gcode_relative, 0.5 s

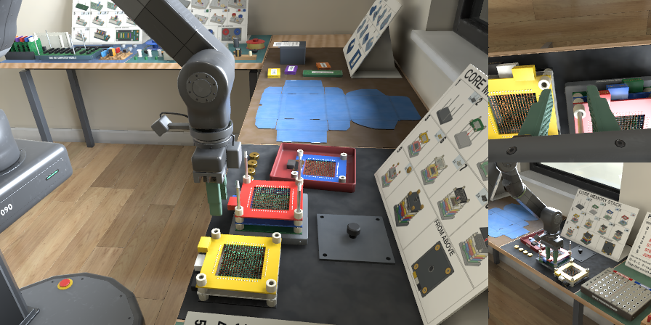R 572 16 832, 1 0 -100, -15 99 0, 38. Base. Camera 789 -516 1241, -26 83 -50, 96 27 -4

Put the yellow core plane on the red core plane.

G91 G1 X-12.6 Y-56.3 Z-3.2 A0.1 B0.0 C-0.3 S37.9
